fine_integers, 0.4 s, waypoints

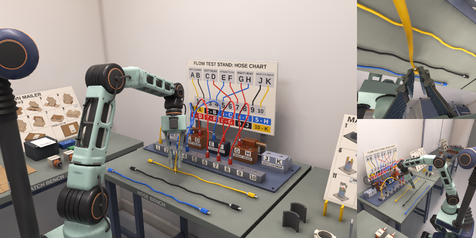R 426 10 81, -33 -29 -90, 64 -77 1, 14. Base. Camera -340 -709 572, 71 64 -29, 66 -75 -4
42569,964,8117,27366,9928,-6312,1418,0,0,0

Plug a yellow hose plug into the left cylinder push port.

48083,14758,9882,30037,7076,-2422,0,2,-9,-2
